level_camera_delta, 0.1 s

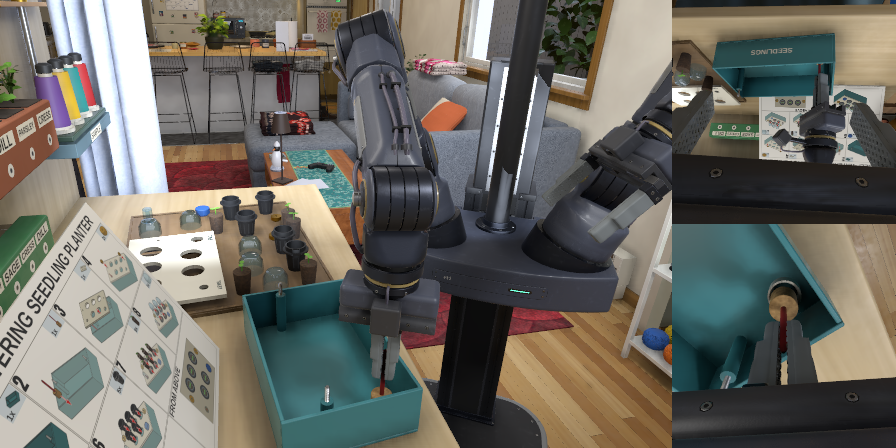R 67 408 475, -1 100 -2, 98 1 -22, 5. L 320 240 586, -68 73 -5, 8 0 -100, 110. Base. Camera 1364, 1 41 91, 100 -2 0

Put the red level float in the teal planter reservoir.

R501500502497500501495 L500500500500500500500 B500500500
